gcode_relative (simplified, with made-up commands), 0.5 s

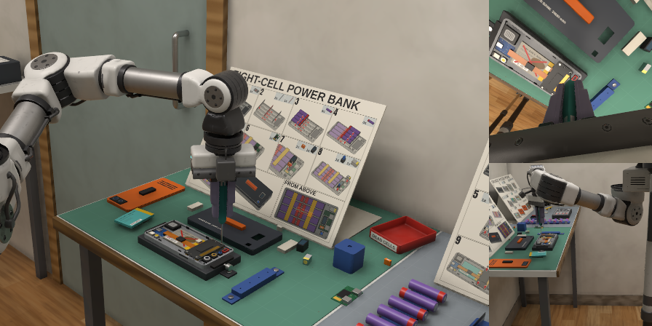R 659 -35 952, 0 0 -100, 92 -39 0, 14. Base. Camera 132 -912 1466, 51 77 -38, 84 -53 3

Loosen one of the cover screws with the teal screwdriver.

G91 G1 X0.1 Y-0.3 Z-0.2 A0.2 B0.2 C58.7 S0.0
